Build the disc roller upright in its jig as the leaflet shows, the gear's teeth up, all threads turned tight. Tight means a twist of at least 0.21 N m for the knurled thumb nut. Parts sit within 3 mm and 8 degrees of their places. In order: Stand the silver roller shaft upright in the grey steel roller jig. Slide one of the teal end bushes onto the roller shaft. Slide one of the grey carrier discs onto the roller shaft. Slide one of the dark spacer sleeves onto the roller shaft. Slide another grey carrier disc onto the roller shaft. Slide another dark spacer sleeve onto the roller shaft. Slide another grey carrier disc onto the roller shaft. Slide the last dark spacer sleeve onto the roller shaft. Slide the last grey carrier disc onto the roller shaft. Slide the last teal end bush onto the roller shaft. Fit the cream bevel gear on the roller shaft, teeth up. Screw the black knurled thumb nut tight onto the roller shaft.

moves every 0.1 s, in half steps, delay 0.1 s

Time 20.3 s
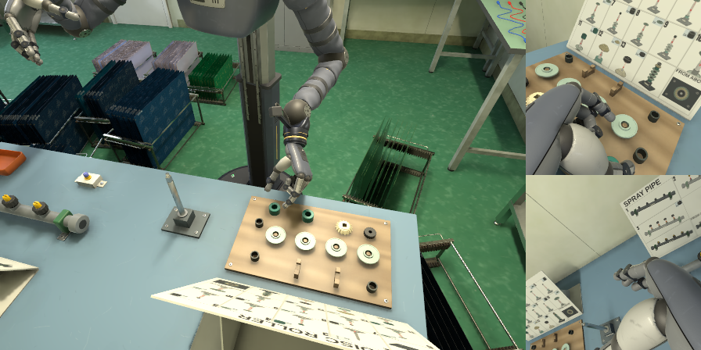C547 R389559416578544455439533427096t515488623i521606624m504606625r487607622l472604602e348586513 L509649377444568453435500576035t515488624i515419626m506456574r490460566l478461559e553614493

L578528503500478498500e507490516
L564528504502482500500e504494512
L548524504502484500500e494500510
L526514503
hold
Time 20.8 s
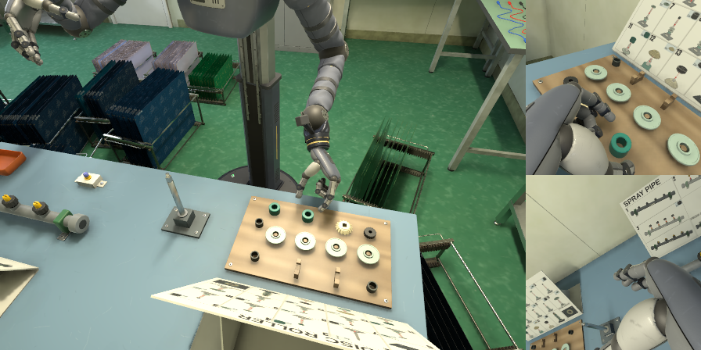C547 R389559416578544455439533428096t515488623i521606624m504606625r487607622l472604602e348586513 L527655377453569444423499564035t515488624i515419626m506456574r490460566l478461559e553613497

hold
hold
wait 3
L498500498
hold
hold
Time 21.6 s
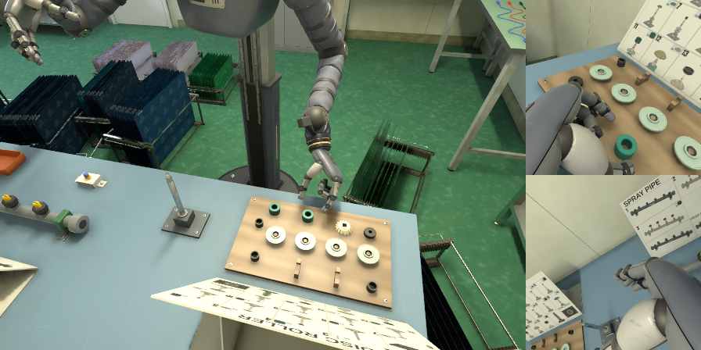C547 R389559416578544455439533428096t515488623i521606624m504606625r487607622l472604602e348586513 L527655377454569444423499564035t515488624i515419626m506456574r490460566l478461559e553613496

hold
L496512492t500495500i500505500
L491524484e491512482
L489526482498500500500t500495500i500505500e495510478
L490524486t500496500i500506500e497508482
L494524492t500496500i500506500e492508488
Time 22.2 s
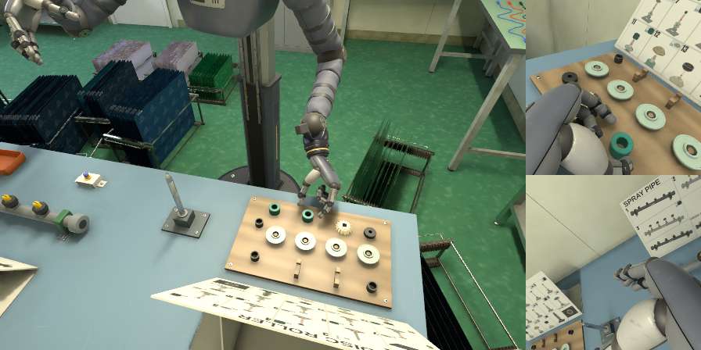C547 R389559416578544455439533428096t515488623i521606624m504606625r487607622l472604602e348586513 L525661373454568444423500564027t515482624i515425626m506456574r490460566l478461559e552615492

L496520496t500496500i500506500e490506494
L498512498t500496500i500507500e492504496
Lt500496500i500507500e496502498
L500500500t500496500i500507500
Lt500496500i501507500
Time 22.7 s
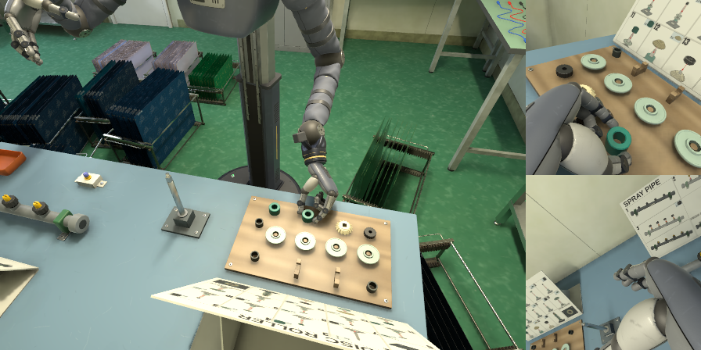C547 R389559416578544455439533427096t515488623i521606624m504606625r487607622l472604602e348585513 L524664373454568444423500564017t515477624i515434626m506456574r490460566l478461559e550616491

Li501505499
Lt501490498i502511497m500500498r500499498l501500499
Lt501484496i502516494m500500497r500500497l501500497
Lt502482495i503517494m500500497
Lt502480495i503518494m500500497r500500497
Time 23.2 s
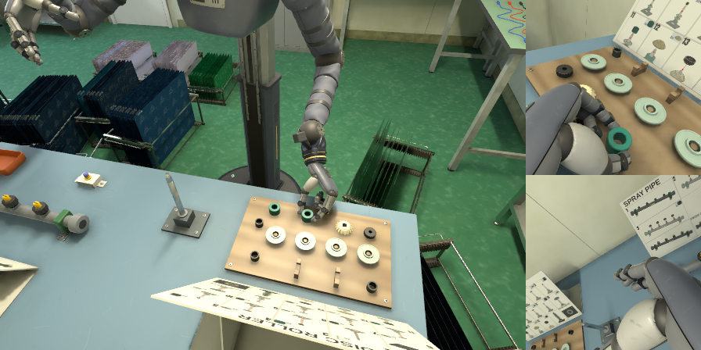C547 R389559416578544455439533428096t515488623i521606624m504606625r487607622l472604602e348586513 L524664373454568444423500564015t515477624i515438625m507456571r490460564l479461557e550616491

Lm500500497r500500497l500500498
Lm500500497l501499498
L500496500m500500497r500500497l501499498
L500482500m500500497r500500497l500499498
L500464500500502500500
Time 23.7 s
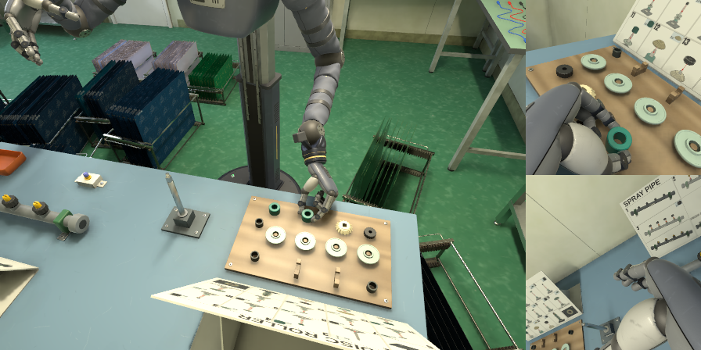C547 R389559416578544455439533428096t515488623i521606624m504606625r487607622l472604602e348586513 L524663373454568444423500564015t515476624i516437626m507456567r491460560l479460554e551616491

L492444500500508500500m500500497r499499497l500500498e542480491
L478432499500512500500e553474482
L450434498500516500500
L426442500500518500500t502481495m500499498r500499499l500499499
L414444499500520500500
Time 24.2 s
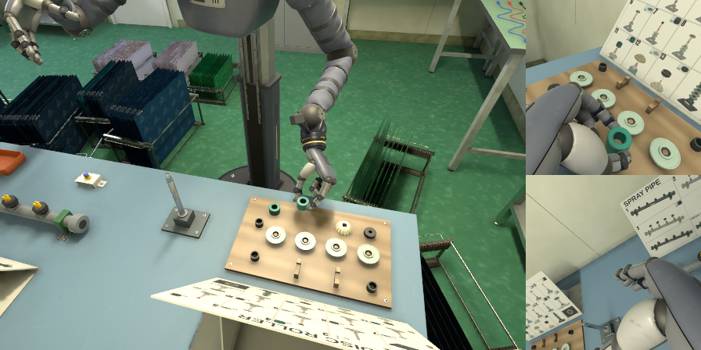C547 R389559416578544455439533427096t515488623i521606624m504606625r487607622l472604602e348585513 L514646373448569450431500572015t515476624i516437626m507456563r490459557l479459552e559612487

L410442499500520500500
L412442499500520500500r500498499e500510444
L412444497500520500500e496510438
L412444497500520500500e488512434
L412444499500520500500
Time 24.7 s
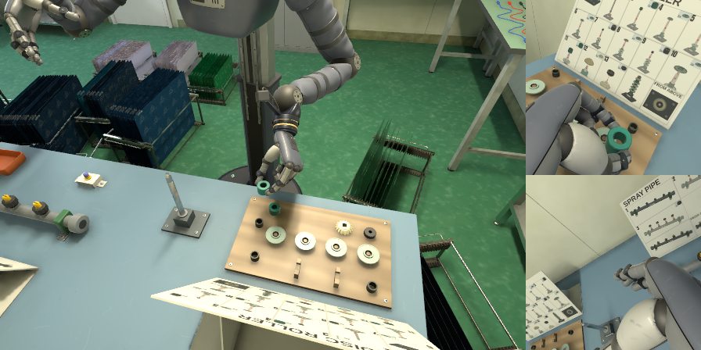C547 R389559416578544455439533428096t515488623i521606624m504606625r487607622l472604602e348585513 L489630373439569460445501584015t515476624i516437626m507455562r490457556l478458551e558615472

L412444499500520500500
L412444499500520500500
L414448499500518500500
L416456499500518500500e452510430
L422470499502516502500e454506440
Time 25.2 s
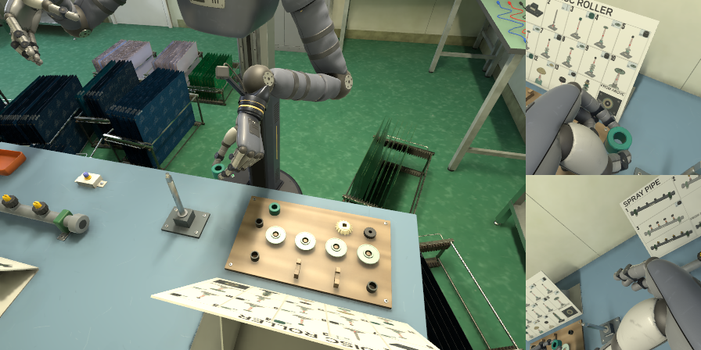C547 R389559416578544455439533428096t515488623i521606624m504606625r487607622l472604602e348586513 L467617373434569470459501591015t515476624i516437626m507455562r490457556l478458551e546620453

L428482498502514502500
L428492500500514500500
L430500500500514500500
L438506500500512500500
L448510500500510500500
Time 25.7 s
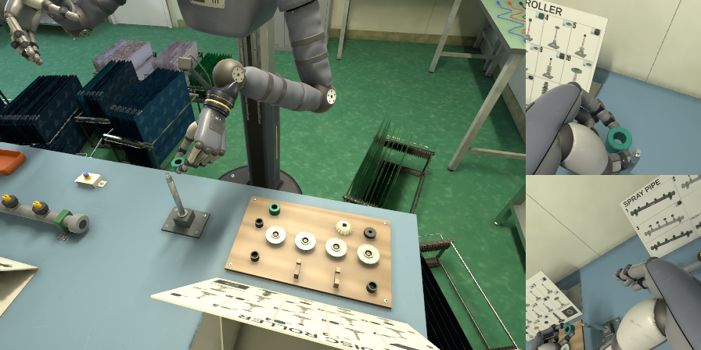C547 R389559416578544455439533428096t515488623i521606624m504606625r487607622l472604602e348586513 L445614373430569480473500596015t515476624i516437626m507455562r490457556l478458551e533621444

L472506501
L492500500
hold
hold
hold
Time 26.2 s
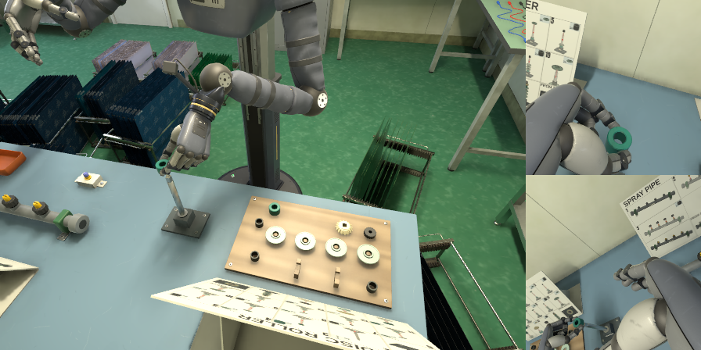C547 R389559416578544455439533427096t515488623i521606624m504606625r487607622l472604602e348586513 L442615373430569482475500597015t515476624i516437626m507455562r490457556l478458551e530622443

hold
L502512500
L504524500e516500509
L504532500
L502532500
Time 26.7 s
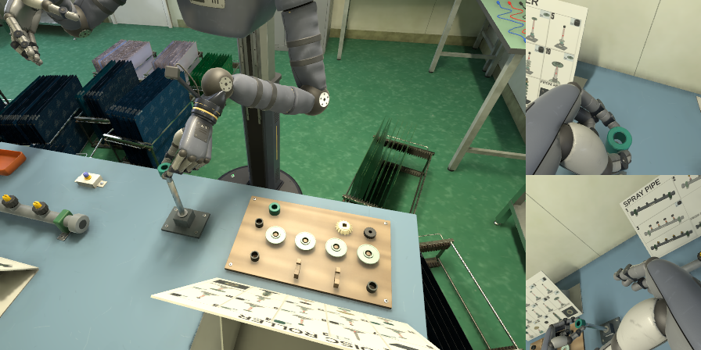C547 R389559416578544455439533427096t515488623i521606624m504606625r487607622l472604602e348586513 L442621373430569482475500597015t515476624i516437626m507455562r490457556l478458551e532622444

L500536502
L498540502
L500556500
L500570500
L500578500e509504524
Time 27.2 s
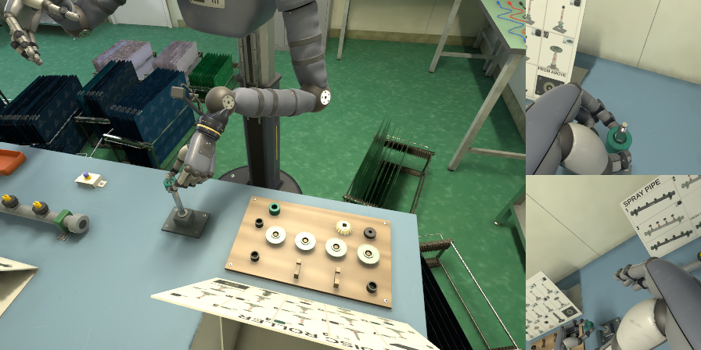C547 R389559416578544455439533428096t515488623i521606624m504606625r487607622l472604602e348586513 L442634373430569482475500597015t515476624i516437626m507455562r490457556l478458551e534623451

L500580500
L502578500
L500570502
L500554500
L500536500
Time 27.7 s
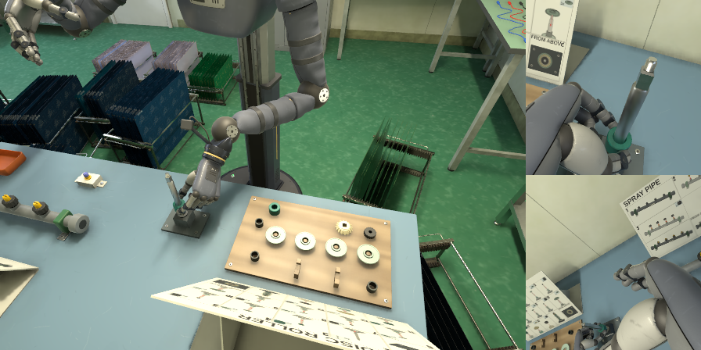C547 R389559416578544455439533428096t515488623i521606624m504606625r487607622l472604602e348585513 L442653373430569482475500597015t515476624i516437626m507455562r490457556l478458551e533624456

L500516500
L500504500t503481495
hold
hold
Lt501490498i501509497
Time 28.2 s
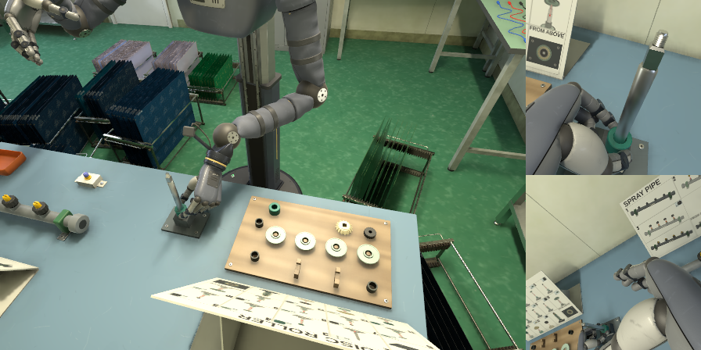C547 R389559416578544455439533428096t515488623i521606624m504606625r487607622l472604602e348586513 L442655373430569482475500597015t516476624i516437626m507455562r490457556l478458551e532625457

Lt499500500i500501500
Lt500502500i500499500
L504498502500498500500t500503500i500498500
L526490509500494500500t500503500i500497500
L552480514500492502500t500507500i500489500m500501503r500501502l500501501e541494523
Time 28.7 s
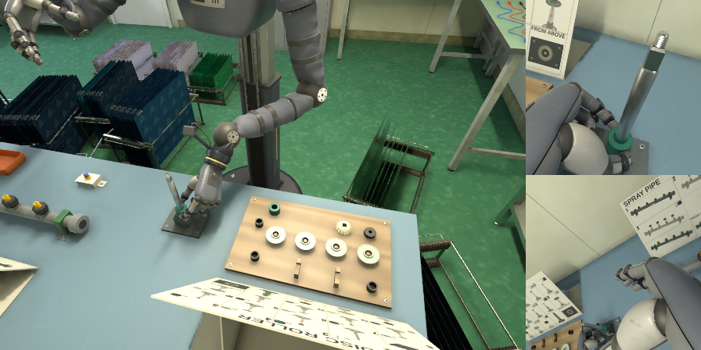C547 R388559416578544455439533428096t515488623i521606624m504606625r487607622l472604602e348586513 L446654374430569480472500596021t516480625i516433626m507455562r490457556l478458551e534625459

L572476512500490502500t499514500i500482500m500501506r500503503l500501504e555488526
L584480505498488500500t500520500i500477499m500500507r500502506l500501503e557484528
L590488495498488500500t500515500m500500506r500501504l501501505
L595494483500488502500t500507499m500500506l500500503
L597498475500486502500r500500502l500500503
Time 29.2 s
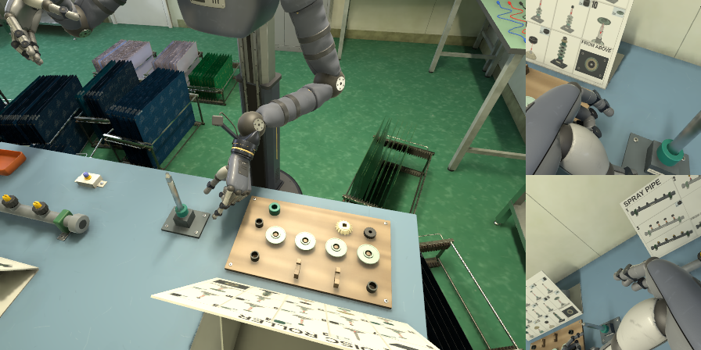C547 R389559416578544455439533427096t515488623i521606624m504606625r487607622l472604602e348586513 L467650373432568472463500593051t516499625i516409625m507456571r490460562l479460557e549620465

L601500473500486500500r500500502l500500502e554474512
L601500473500486500500e554470510
L601500473498486502500r500500502e548470512
L601502473498486502500r500500502l500501501e542472511
L601502473500484500500r500500502e538472509
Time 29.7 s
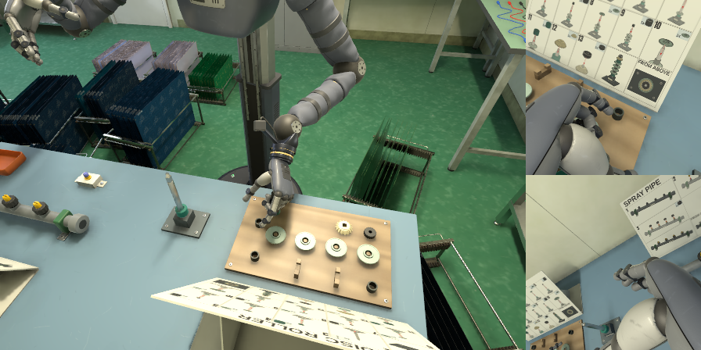C547 R389559416578544455439533427096t515488623i521606624m504606625r487607622l472604602e348586513 L495650366435567463451500587051t515498624i516409625m507456574r490460564l478460559e563612469

L601500471500484500500m499501501
L601500471500486500500l501500501
L601502473500486500500
L601500473498486500500e528474503
L599500473498486502500e528474499
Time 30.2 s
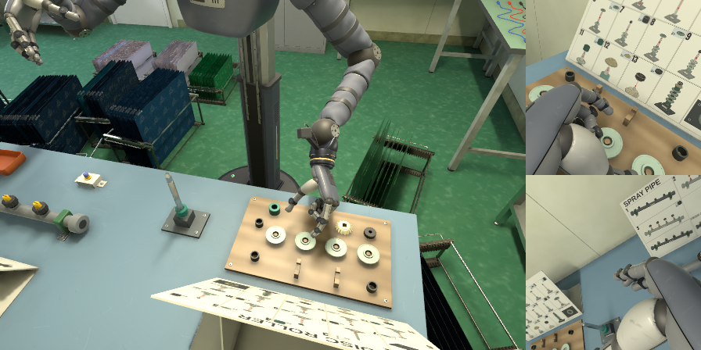C547 R389559416578544455439533427096t515488623i521606624m504606625r487607622l472604602e348585513 L526650357441566454439501579051t515498624i516409625m506457575r490460566l479461560e572604470

L599500473500486502500e524476497
L597504473500486500500e520480495
L593506475498486500500e516482493
L587514479500486500500
L579520483500486500500
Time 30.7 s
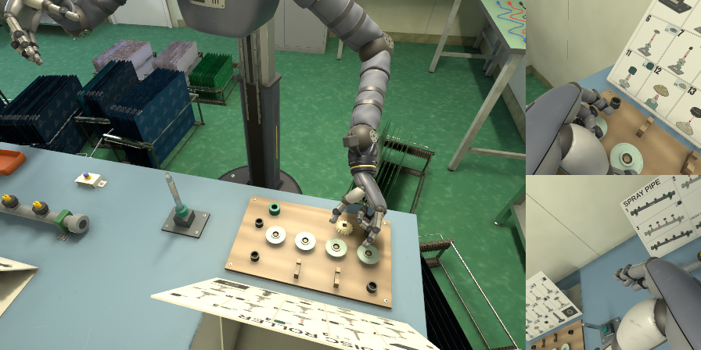C547 R389559416578544455439533428096t515488623i521606624m504606625r487607622l472604602e348586513 L552652350447566447429500570051t515498624i516409625m506457575r490460566l479461560e578598468

L564524486500490500500
L550522490500492500500
L528512493
L508504498
hold
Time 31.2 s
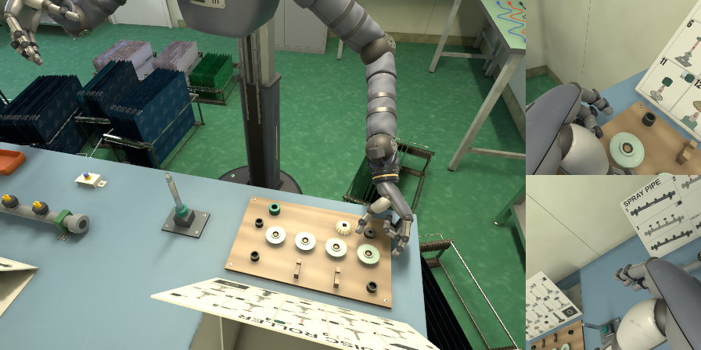C547 R389559416578544455439533428096t515488623i521606624m504606625r487607622l472604602e348586513 L561656348449565444426500567051t515498624i516409625m506457575r490460566l479461560e578598466

hold
hold
L490512492t500493500i500506500
L482524485
L484526485t500493500i500507500
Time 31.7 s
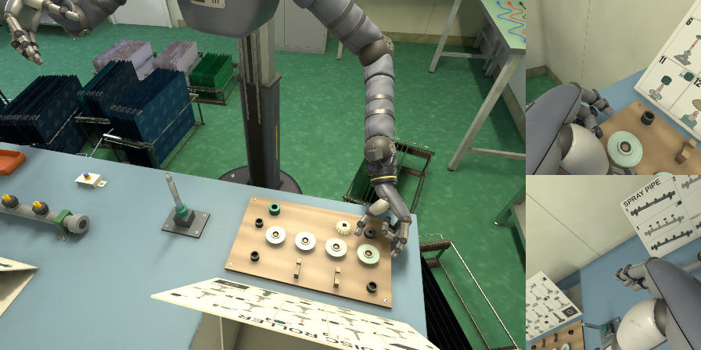C547 R389559416578544455439533428096t515488623i521606624m504606625r487607622l472604602e348586513 L558659346449565444426500567043t515493624i516414625m506457575r490460566l479461560e575601464

L488524488t500494500i500506500
L490522494t500494500i500506500
L494518496i500506500
L498510498t500496500i500505500
Lt500497500i500505500
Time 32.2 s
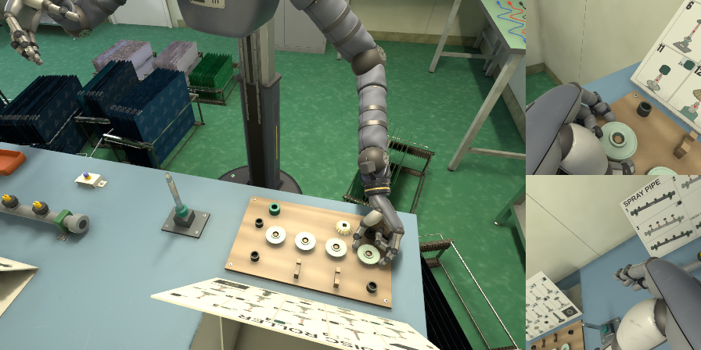C547 R389559416578544455439533428096t515488623i521606624m504606625r487607622l472604602e348586513 L557664344449565444426500567033t515487624i516421625m506457575r490460566l479461560e571605462

Lt500501500i499500500
Lt500495500i500505500m501500499l500500499
Lt500488499i501512498m501500497r500500497l500500497
Lt501482498i502517497
Lt500483498m500500497r500500497l501500497
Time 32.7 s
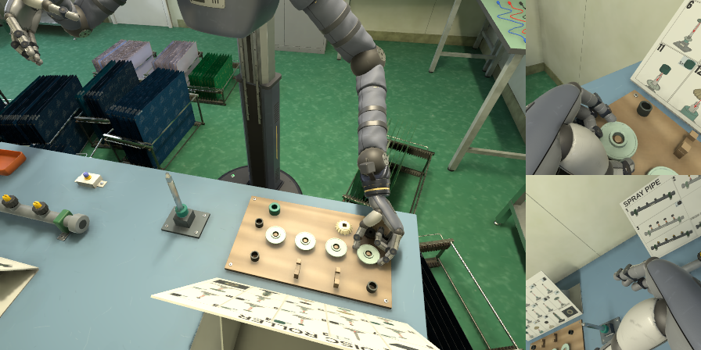C547 R389559416578544455439533428096t515488623i521606624m504606625r487607622l472604602e348586513 L557664344449566444426500567030t516485624i516424625m507457572r490460563l479461557e571605462

L502502500t500481497i501517497m500500497r500500497l501499497
Lm500500497
Lm500500497r500500497l500500498
Li502517497m500500497r500500497l500500498
hold
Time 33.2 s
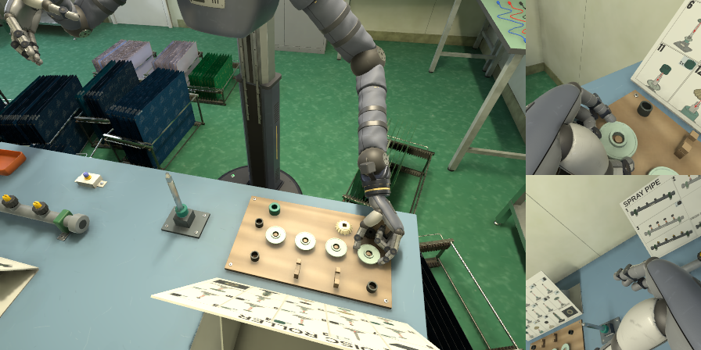C547 R389559416578544455439533427096t515488623i521606624m504606625r487607622l472604602e348586513 L557664344449565444426500567029t516485624i515424625m507457568r491460559l479460554e571605462

L500492500m500500497r499499498l500499498
L500476500
L494454500498502500500
L486438504498508500500t501482497m500499498r500499499l500499499e538458503
L464438511500512500500e538458503
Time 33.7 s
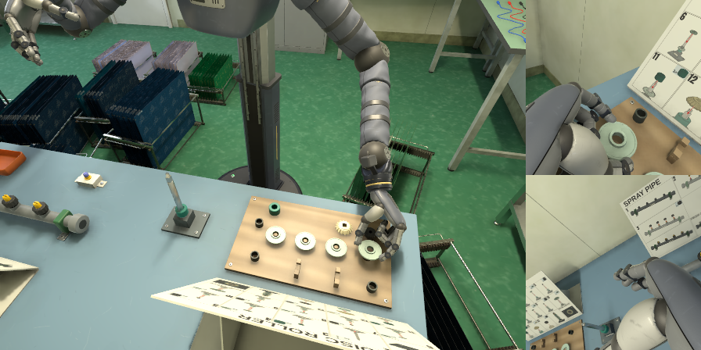C547 R389559416578544455439533427096t515488623i521606624m504606625r487607622l472604602e348585513 L556655345448565445427500569029t515484624i515424625m507456564r490459557l478459552e576600463

L433450516500512500500e518480507
L413460519500512500500m500499499r500499499
L405462521500514500500
L405462523500514500500
L407462523500514500500e496504496
